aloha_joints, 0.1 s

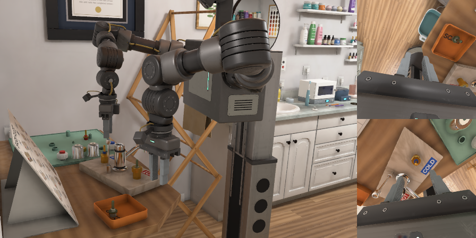R joints 105 16 -110 113 -70 7 24, 462 -111 155, 1 0 -100, -31 -95 0, 60. L joints 118 57 -126 129 -72 5 3, 402 375 164, 0 0 -100, 43 -90 0, 28. Torso joints 783. Base. Camera 663 1221 550, -34 -91 -24, -94 34 3
[2.064, 0.991, -2.196, 2.248, -1.251, 0.082, 0.057, 0.25, 1.835, 0.271, -1.921, 1.968, -1.218, 0.125, 0.423, 0.54, 0.783, 0.000, 0.000, 0.000]

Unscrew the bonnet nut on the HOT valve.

[2.064, 0.994, -2.196, 2.248, -1.251, 0.080, 0.056, 0.25, 1.857, 0.149, -1.898, 2.009, -1.194, 0.140, 0.754, 0.51, 0.783, 0.000, 0.000, 0.000]
